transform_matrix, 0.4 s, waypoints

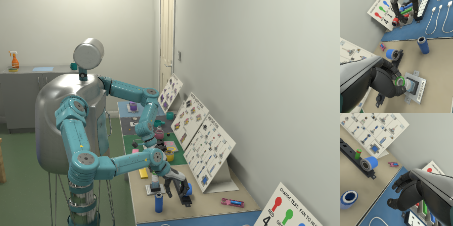R 482 -301 133, 0 0 -100, 97 26 0, 28, tips 16 25 124, 24 68 125, 6 68 125. L 392 -70 107, -16 6 -99, -93 34 17, 27, tips 16 -24 125, 24 -66 126, 6 -67 125. Base. Camera 440 -1494 920, 1 94 -34, 100 0 2
right matrix: -0.262 0.965 0.001 0.482 0.965 0.262 -0.003 -0.301 -0.003 0.000 -1.000 0.133; gripper: 0.028; thumb: 0.016 0.025 0.124; index: 0.024 0.068 0.125; middle: 0.006 0.068 0.125
left matrix: -0.340 -0.927 -0.161 0.392 -0.940 0.335 0.058 -0.070 0.000 0.171 -0.985 0.107; gripper: 0.027; thumb: 0.016 -0.024 0.125; index: 0.024 -0.066 0.126; middle: 0.006 -0.067 0.125
base: 0.000 0.000 0.000

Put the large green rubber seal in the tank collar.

right matrix: -0.262 0.965 0.001 0.483 0.965 0.262 -0.003 -0.301 -0.003 0.000 -1.000 0.133; gripper: 0.029; index: 0.024 0.069 0.125; middle: 0.006 0.069 0.125
left matrix: -0.342 -0.898 -0.276 0.392 -0.940 0.328 0.096 -0.071 0.005 0.293 -0.956 0.105; gripper: 0.012; thumb: 0.017 -0.032 0.123; index: 0.023 -0.061 0.124; middle: 0.006 -0.065 0.124
